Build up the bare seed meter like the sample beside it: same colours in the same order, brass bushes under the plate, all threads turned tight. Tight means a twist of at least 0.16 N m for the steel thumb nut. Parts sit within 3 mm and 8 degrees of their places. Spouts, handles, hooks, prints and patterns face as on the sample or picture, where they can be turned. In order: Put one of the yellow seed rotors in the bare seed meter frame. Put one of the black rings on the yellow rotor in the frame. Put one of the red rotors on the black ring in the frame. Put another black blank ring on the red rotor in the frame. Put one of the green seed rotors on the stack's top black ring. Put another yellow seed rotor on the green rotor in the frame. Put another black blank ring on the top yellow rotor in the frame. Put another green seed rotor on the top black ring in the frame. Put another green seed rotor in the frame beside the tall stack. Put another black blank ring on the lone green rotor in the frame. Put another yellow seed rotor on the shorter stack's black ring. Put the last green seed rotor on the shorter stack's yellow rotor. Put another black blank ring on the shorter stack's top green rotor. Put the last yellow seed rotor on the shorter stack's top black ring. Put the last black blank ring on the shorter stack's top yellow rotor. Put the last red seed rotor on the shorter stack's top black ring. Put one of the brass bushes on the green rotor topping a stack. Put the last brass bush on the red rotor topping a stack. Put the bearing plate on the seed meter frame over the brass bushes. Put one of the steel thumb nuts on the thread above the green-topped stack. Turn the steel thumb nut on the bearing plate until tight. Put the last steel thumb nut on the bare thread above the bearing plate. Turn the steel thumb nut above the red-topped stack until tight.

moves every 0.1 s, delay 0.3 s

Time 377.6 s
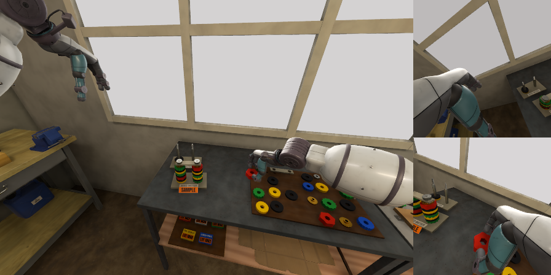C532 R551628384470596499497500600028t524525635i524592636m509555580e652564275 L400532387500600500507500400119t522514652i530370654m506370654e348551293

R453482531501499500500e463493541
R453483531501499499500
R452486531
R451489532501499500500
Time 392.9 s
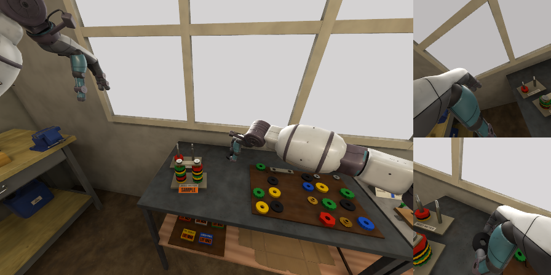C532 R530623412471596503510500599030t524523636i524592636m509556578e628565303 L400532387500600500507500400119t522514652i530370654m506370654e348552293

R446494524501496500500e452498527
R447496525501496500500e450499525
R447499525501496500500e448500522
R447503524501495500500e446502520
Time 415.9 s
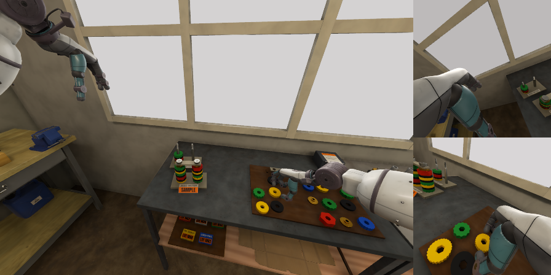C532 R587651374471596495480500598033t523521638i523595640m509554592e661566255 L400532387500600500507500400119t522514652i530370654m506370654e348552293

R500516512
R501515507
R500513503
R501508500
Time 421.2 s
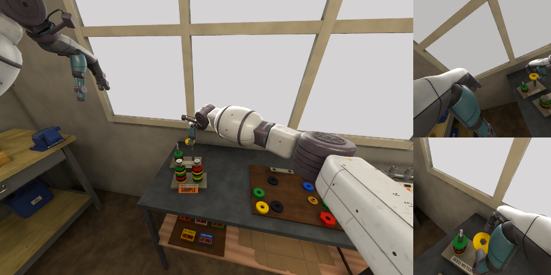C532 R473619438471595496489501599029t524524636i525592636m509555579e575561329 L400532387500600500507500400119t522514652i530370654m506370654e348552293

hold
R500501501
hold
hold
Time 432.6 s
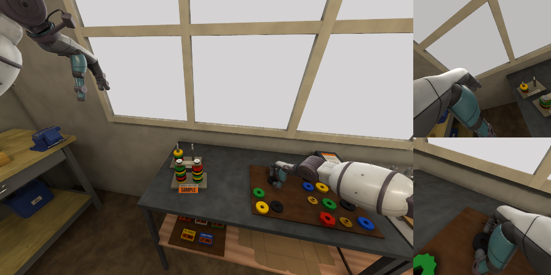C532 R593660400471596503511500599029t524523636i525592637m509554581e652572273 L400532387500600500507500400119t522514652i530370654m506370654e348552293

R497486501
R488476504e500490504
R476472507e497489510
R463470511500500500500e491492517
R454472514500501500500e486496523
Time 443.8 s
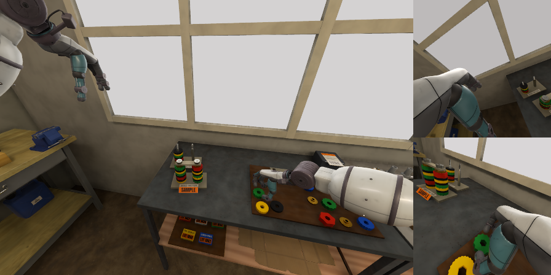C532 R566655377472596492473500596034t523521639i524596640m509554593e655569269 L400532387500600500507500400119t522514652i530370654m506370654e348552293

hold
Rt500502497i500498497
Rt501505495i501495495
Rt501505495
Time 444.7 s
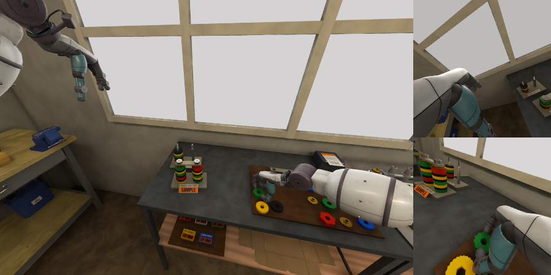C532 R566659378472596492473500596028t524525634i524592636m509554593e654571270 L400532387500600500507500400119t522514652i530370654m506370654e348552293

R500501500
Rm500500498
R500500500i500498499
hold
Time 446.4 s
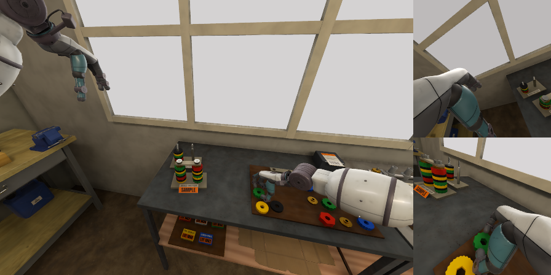C532 R566659378472596492473500596028t524524635i524592636m509554584e654571270 L400532387500600500507500400119t522514652i530370654m506370654e348552293

R474455516e492487518
R465457522500502500500t501511497i502489497m500500498e485489527
R459462526e480491533
R455470527499502500500e475494538
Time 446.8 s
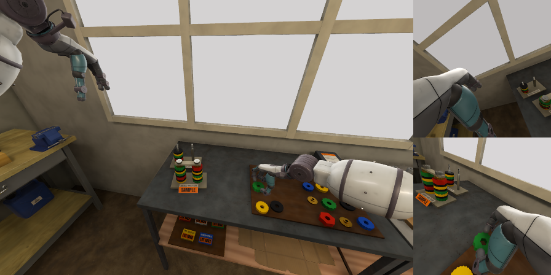C532 R563647380472596493474500596029t524525635i524592636m509556582e654566271 L400532387500600500507500400119t522514652i530370654m506370654e348552293

R454473529500502500500e471494540
R453473530e468493539
R453475530501502500500e466493538
R452477530e463494538
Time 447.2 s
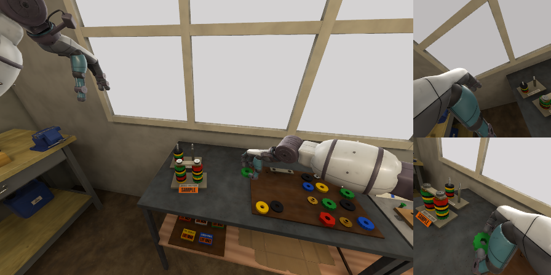C532 R548631390472596493476500597029t524525635i525592636m509556580e646562284 L400532387500600500507500400119t522514652i530370654m506370654e348552293

R451480530500502500500e461494537
R450483531500502500500e457494536
R449486532501502500500e454495535
R448491532501502500500e452498533
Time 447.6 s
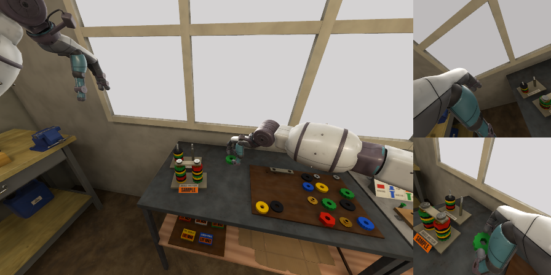C532 R529621402471596493478500598029t524525635i525592636m509555580e633560300 L400532387500600500507500400119t522514652i530370654m506370654e348552293

R448496532501503500500e449500531
R449499532e446501529
R449499533501502500500e444500526
R449504532501502500500e441502524
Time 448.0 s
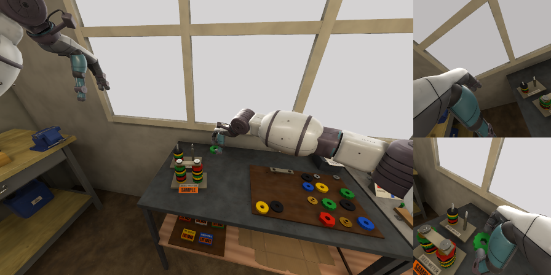C532 R508615415471595493480501598029t524525635i525592636m509555580e614558314 L400532387500600500507500400119t522514652i530370654m506370654e348552293

R448506533501503500500e438504521
R450507532e437504517
R454510529502502499500e438505513
R463510524502502499500e448505508
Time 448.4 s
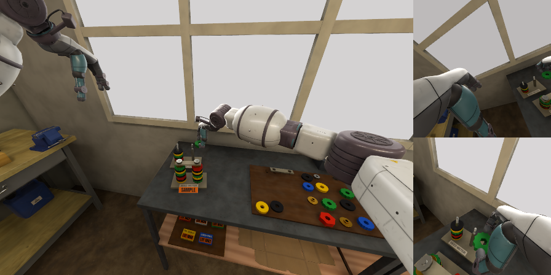C532 R487616428471595494483501599029t524525635i525592636m509555580e591558325 L400532387500600500507500400119t522514652i530370654m506370654e348552293

R475508516e463504504
R488505509
R496502505
hold
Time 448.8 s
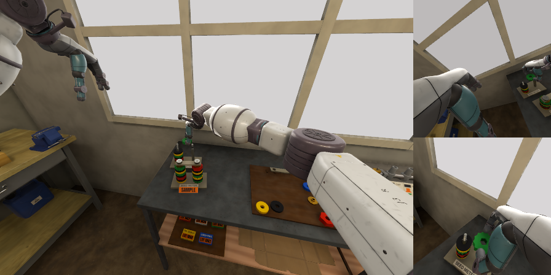C532 R469619439471596495486501599029t524525635i525592636m509555580e567559331 L400532387500600500507500400119t522514652i530370654m506370654e348552293

hold
hold
hold
hold
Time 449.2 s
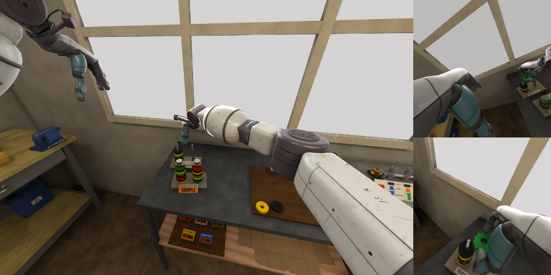C532 R465620442471596496486500599029t524525635i525592636m509555580e560560332 L400532387500600500507500400119t522514652i530370654m506370654e348552293

hold
hold
R490501499499501501500i500491498m500500499
R480501497
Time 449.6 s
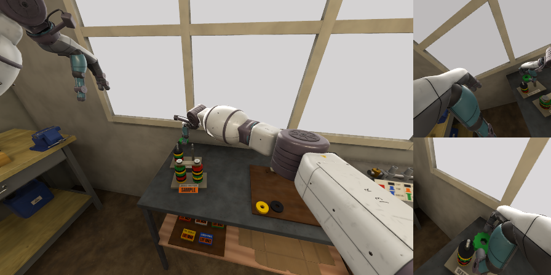C532 R465620442471596496486500599029t524525635i525592636m509555580e561560331 L400532387500600500507500400119t522514652i530370654m506370654e348552293

R473502496499501501500t500510497
R476503496
R484508498499501500500t500509497
R493513499i501491497
R500519500
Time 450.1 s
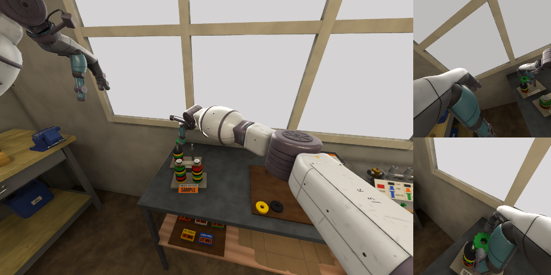C532 R459620441470595495487501599028t524525635i524592637m509555579e556561332 L400532387500600500507500400119t522514652i530370654m506370654e348552293

R501523500e499509499
R500521500e498508499
R499517500e497507498
R499513500
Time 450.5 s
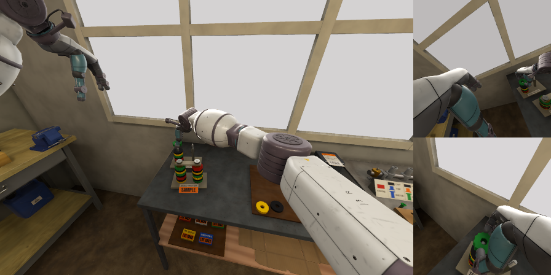C532 R455625441470595495488502599028t524525635i524593637m509555579e551564331 L400532387500600500507500400119t522514652i530370654m506370654e348552293

R500512499
R500509499
hold
hold
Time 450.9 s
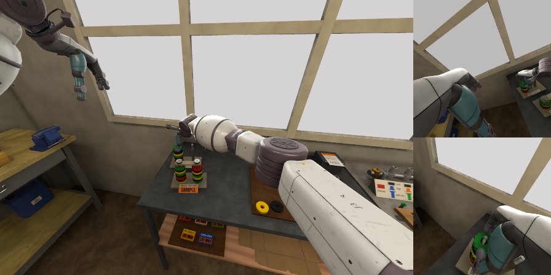C532 R455633441470595495488502599028t524525635i524593637m509555579e550567331 L400532387500600500507500400119t522514652i530370654m506370654e348552293

hold
hold
Rt500504499i501496499
Rt501500500i500500501
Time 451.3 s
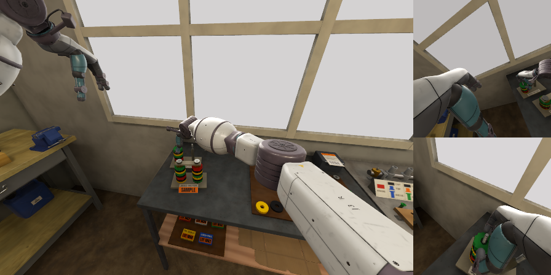C532 R454635441470595495488502599028t524525635i524593637m509555579e549568331 L400532387500600500507500400119t522514652i530370654m506370654e348552293

Rt500499501i500501501
Rt499499502i499501502
Rt497499503i499502503
Rt498499503i499502504
Rt498496508i498504508
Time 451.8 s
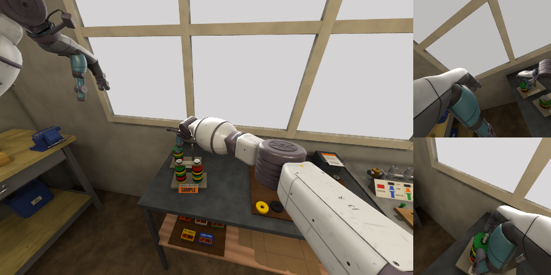C532 R454635441470595495488502599029t524525635i524593637m509555579e550568331 L400532387500600500507500400119t522514652i530370654m506370654e348552293

Rt498496507i498504508
Rt500496506i499502505
Rt499498501i500500501m500499505
Rt500499500i500499499m500498509
Rt500499499i500500498m500499511
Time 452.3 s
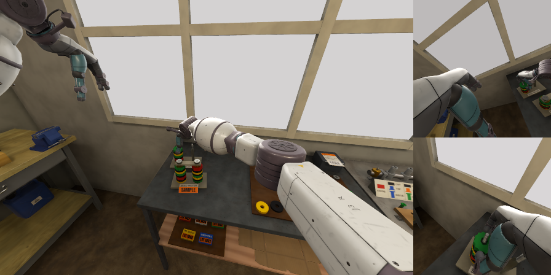C532 R454635440470595495488502599036t521520643i522599646m509555579e550568331 L400532387500600500507500400119t522514652i530370654m506370654e348552293

hold
Rm500501505
Rt501499500
R500499500m500500502
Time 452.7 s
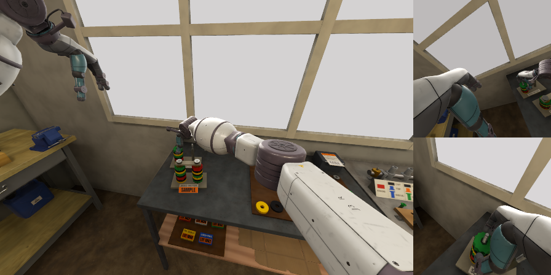C532 R454635440470595495488502599037t521519645i522598646m509554587e550568331 L400532387500600500507500400119t522514652i530370654m506370654e348552293

R500491500
R501480500m500500501
R504465499
R510457496t500501497i500498497e521476503
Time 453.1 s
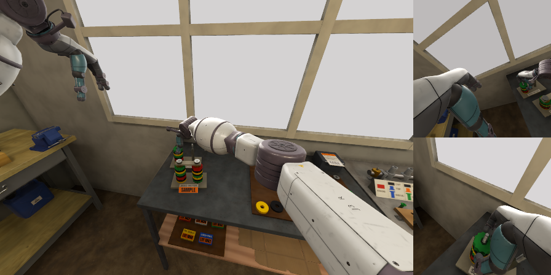C532 R454635440470595495488502599039t522518644i522599645m509554592e550568331 L400532387500600500507500400119t522514652i530370654m506370654e348552293

R526463489500502500500t500504498i500497500e542477501
R543478481500503500500t501512498i502488498m500500498e560485497
R555492476500504500500t501502496i501498496m500500501e568494492
R557495476499503501500t501505499i501494498m500500499e566496488
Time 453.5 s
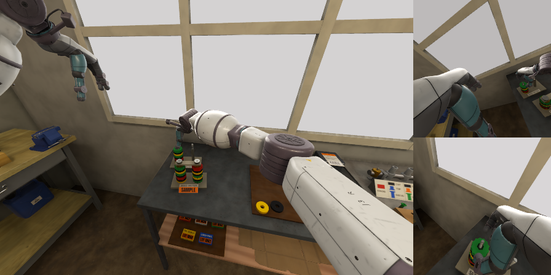C532 R456623440470595495488502599038t522518644i522598645m509554593e554562331 L400532387500600500507500400119t522514652i530370654m506370654e348552293

R557498476499503501500t501511497i501490497m500500496e562497485
R555501475499503500500t500497500i500503500m500500501e559499482
R555502475499504499500t500502499i500499498m500500499e556499480
R555502475499504499500t500490499i499510499m500500503e554498477
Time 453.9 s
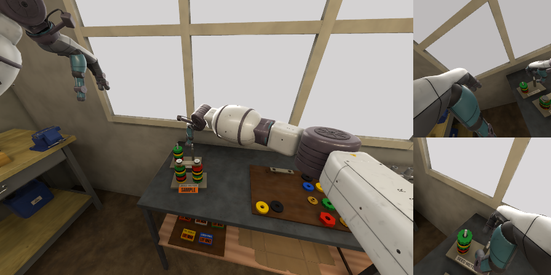C532 R475616432470595498494500600029t523524640i524592641m509554593e579557329 L400532387500600500507500400119t522514652i530370654m506370654e348552293

R556503476499504500500e552499475
R557502476499503500500e550499472
R557506475499503500500e548501470
R555507476499503500500e546501469
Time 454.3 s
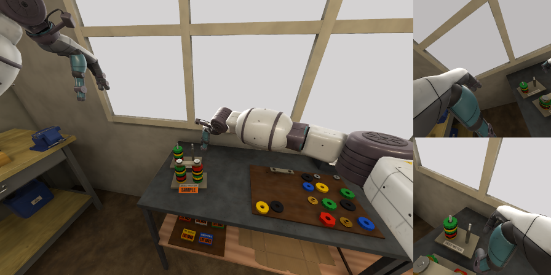C532 R494616423470595499498500600025t523526640i524590640m509554591e603557321 L400532387500600500507500400119t522514652i530370654m506370654e348552293

R555511476499504500500e543502468
R554512476499504500500e541503466
R554512477499504500500e538503465
R554515476499503499500e536503464
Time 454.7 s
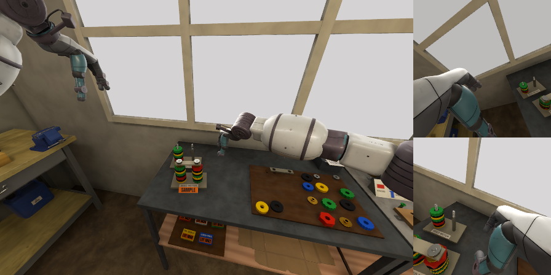C532 R519618412470595501504500600034t524521639i523595640m509554593e622557309 L400532387500600500507500400119t522514652i530370654m506370654e348552293

R554516476499503499500e534503463
R553515477500504500500e532502461
R553515477500504500500e530501461
R553515476499504500500e528501460
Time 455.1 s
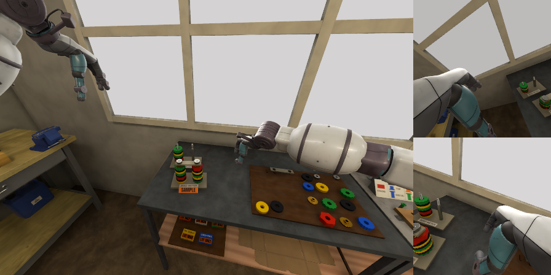C532 R541623402470595502510501600034t524521639i523595640m509554593e638558294 L400532387500600500507500400119t522514652i530370654m506370654e348552293

R554516476499504500500e526501460
R553513477500504500500e524499459
R553515476500504500500e522499459
R553515477500503500500e520498460
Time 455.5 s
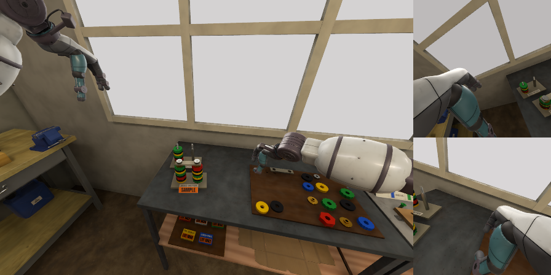C532 R563629393470595504515501599034t524521639i523595640m509554593e651559278 L400532387500600500507500400119t522514652i530370654m506370654e348552293

R553515477500503500500
R553515477499504500500
R553514476499504500500
R554515476500504499500
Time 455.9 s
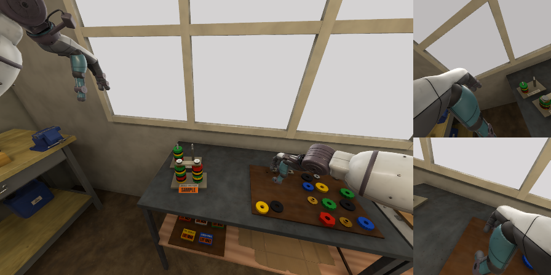C532 R584635384471595506520500598034t524521639i523595640m509554593e660559261 L400532387500600500507500400119t522514652i530370654m506370654e348552293

R554514477500504499500e511493463
R553515477500504500500e509492466
R553514477500504500500
R553516476500504500500
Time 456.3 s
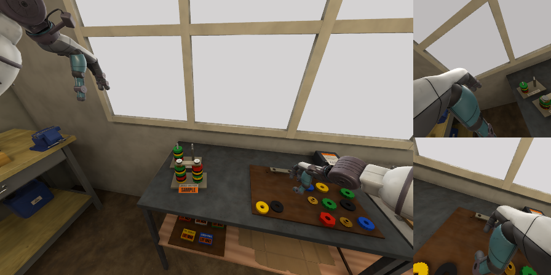C532 R606641374471596507525500597034t524521639i523595640m509554593e666558245 L400532387500600500507500400119t522514652i530370654m506370654e348552293

R550513478500504500500
R544511480500503500500
R532509486500502500500
R520506491
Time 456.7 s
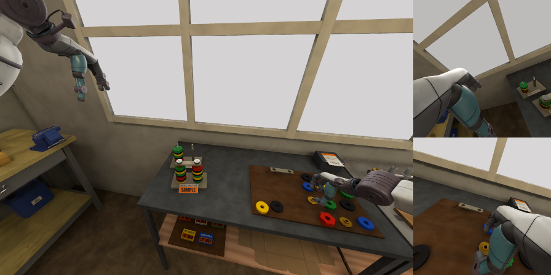C532 R627647365472596509531500595034t524521639i523595640m509554593e669555231 L400532387500600500507500400119t522514652i530370654m506370654e348552293

R509503496500501499500
R504501499
R501500500
hold
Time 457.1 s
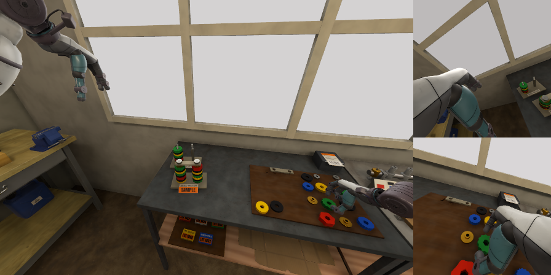C532 R641650359472595510534500594034t524521639i523595640m509554593e670554224 L400532387500600500507500400119t522514652i530370654m506370654e348552293

hold
hold
hold
R503506505
R506512510
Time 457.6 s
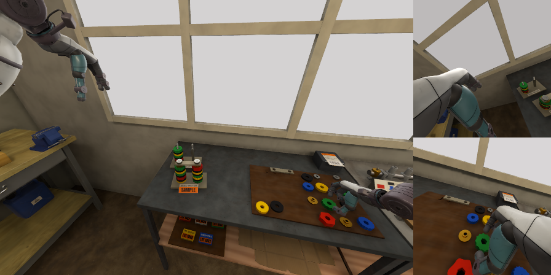C532 R642651358473596510534500594034t524521639i523595640m509554593e670554223 L400532387500600500507500400119t522514652i530370654m506370654e348552293

R507516512
R506515510
R503514506
R502513502500500500500
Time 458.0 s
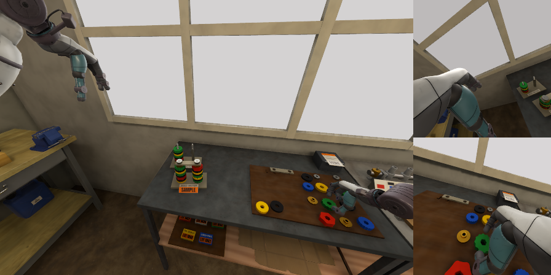C532 R644654360473596510534500594034t524521639i523595640m509554593e670555226 L400532387500600500507500400119t522514652i530370654m506370654e348552293

hold
R500503500
hold
Rt500502496i500498497
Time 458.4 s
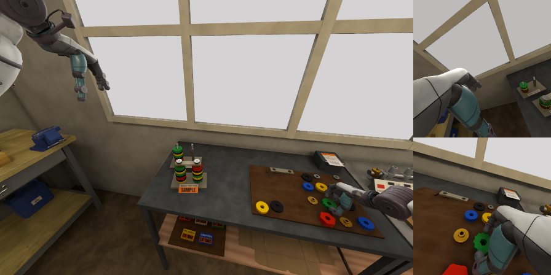C532 R645659362472596510534500594034t524521639i523595640m509554593e669558229 L400532387500600500507500400119t522514652i530370654m506370654e348552293

Rt500505494i501495495
Rt500505495
Rt500504498i501496498
Rt500500502i500499500
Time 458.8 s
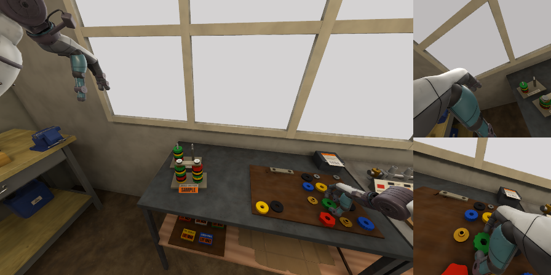C532 R645659362472596510534500594032t524522637i524594638m509554593e669558230 L400532387500600500507500400119t522514652i530370654m506370654e348552293

Rt500504501i501494499m500500497
Rt500509500i501490498m500499496
R500500500t501511498i502490497
Ri502489496m500500496
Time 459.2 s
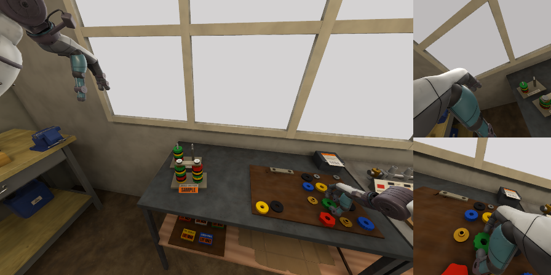C532 R645659362472596510534500594029t524524635i524592636m509554593e669558230 L400532387500600500507500400119t522514652i530370654m506370654e348552293

Rt501511497m500500496
R500500500m500500496
Rm500500496
R500499500
